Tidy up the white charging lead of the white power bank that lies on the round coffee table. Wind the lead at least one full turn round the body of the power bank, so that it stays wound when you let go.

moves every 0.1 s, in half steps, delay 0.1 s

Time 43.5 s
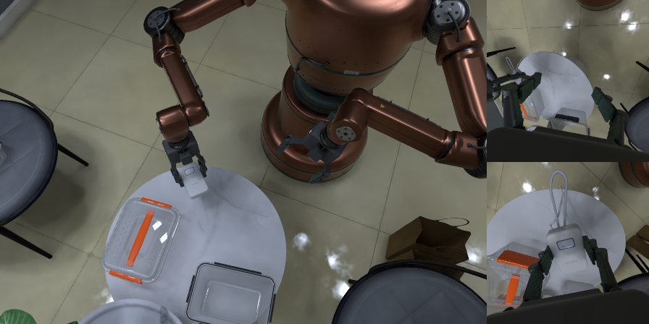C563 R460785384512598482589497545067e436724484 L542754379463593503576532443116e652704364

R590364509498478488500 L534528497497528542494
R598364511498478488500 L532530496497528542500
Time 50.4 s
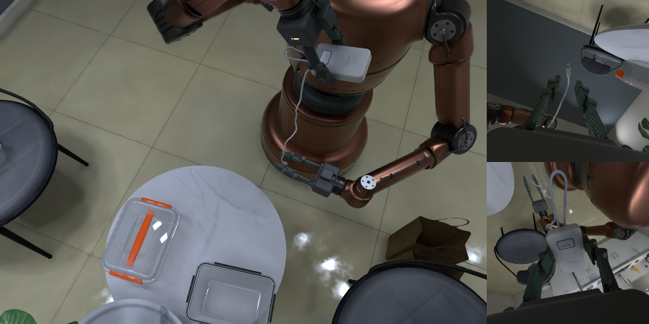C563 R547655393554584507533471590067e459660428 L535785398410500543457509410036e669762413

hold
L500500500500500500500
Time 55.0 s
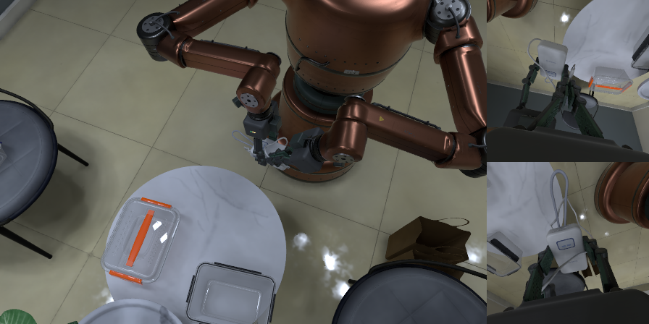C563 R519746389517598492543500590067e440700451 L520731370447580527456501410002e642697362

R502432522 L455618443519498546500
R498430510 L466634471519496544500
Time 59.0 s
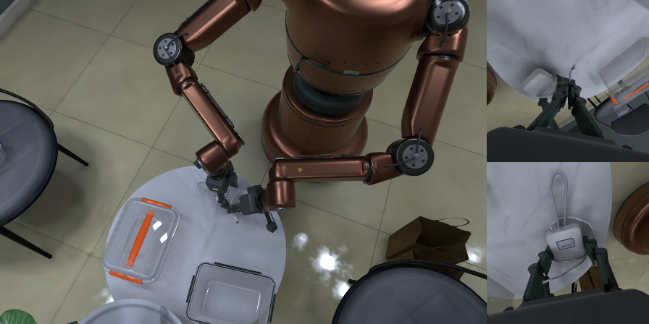C563 R490811376519598495527500596067e446728461 L493798358449585515416454471002e611726374

R500516500 L490552476478536508500
R502512500 L492540480482530506500
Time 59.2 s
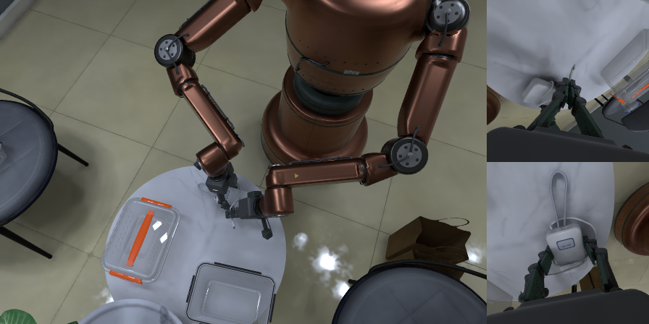C563 R490813376519598495527500596067e446729461 L492803355448584515415451484002e608727375

L494530484484522506500
R500504502 L496518490490514504500
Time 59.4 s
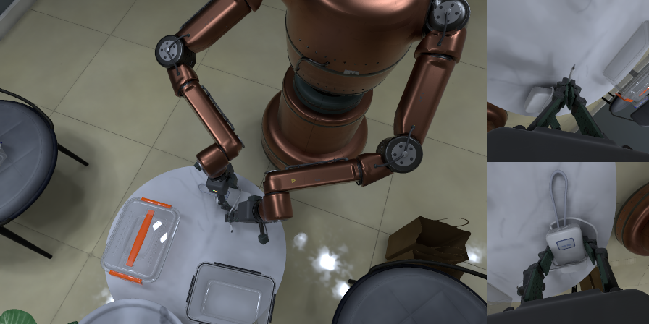C563 R490814376519598495527500596067e447730461 L491807353448584515415448494002e606728377

hold
R500500502 L500502498
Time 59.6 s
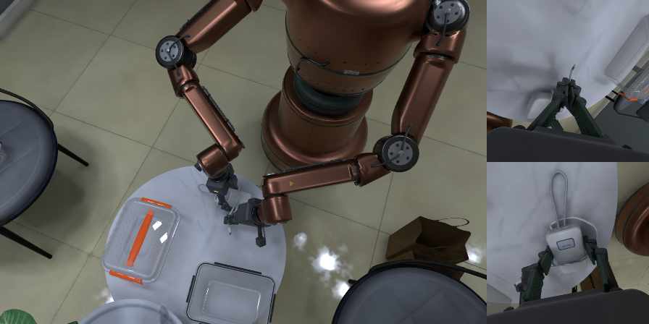C563 R490815376519598495527500596067e447730461 L491809352448584515415447501002e604728378

hold
hold
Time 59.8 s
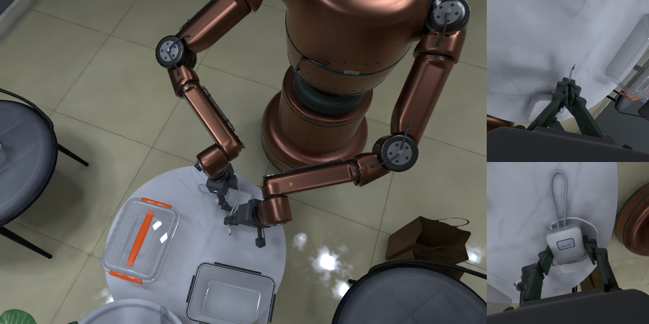C563 R490815376519598495527500596067e447730461 L491809352448584515415447502002e604728378

R500502502500500500510
hold
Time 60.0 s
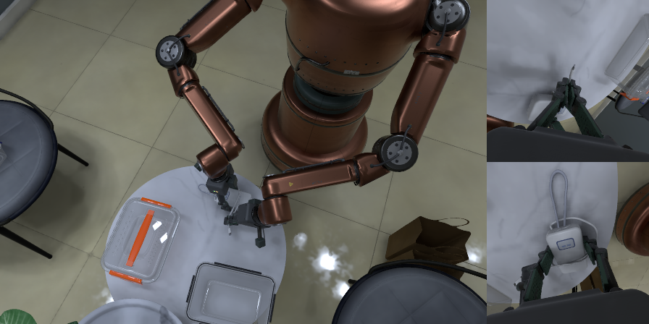C563 R490815376519598495527500596067e447730461 L491809352448584515415447502002e604728378

hold
hold
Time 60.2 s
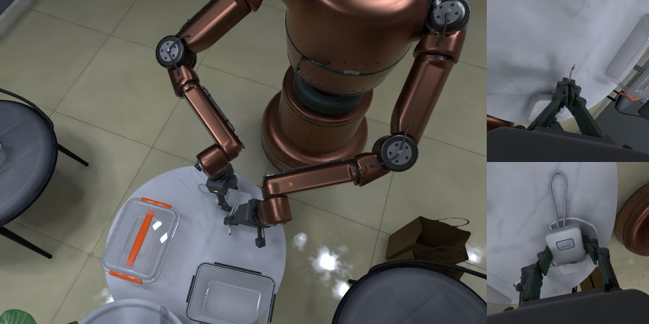C563 R490815376519598495527500596075e447730461 L491809352448584515415447502002e604728378

R500496500
R498484500
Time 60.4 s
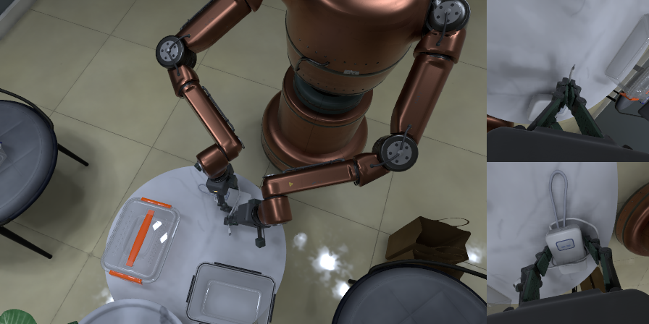C563 R490815376519598495527500596077e447730462 L491809352448584515415447502002e604728378

R494468502
R488446502
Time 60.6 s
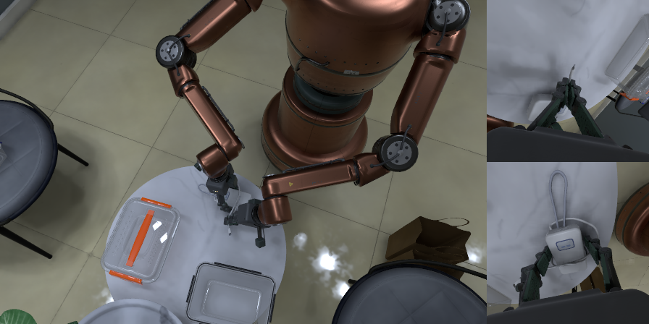C563 R490815376519598495527500596077e447730462 L491809352448584515415447502002e604728378

R482428506500500500503
R470410510 L494500502496502492500
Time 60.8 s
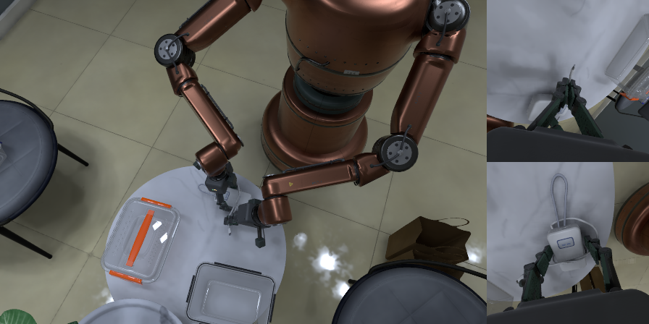C563 R489812376519598495527500596077e445728462 L491809352448584515415447502002e604728378

R454398513502500500504 L490502506492506486500
R436396517 L480504510488510476500
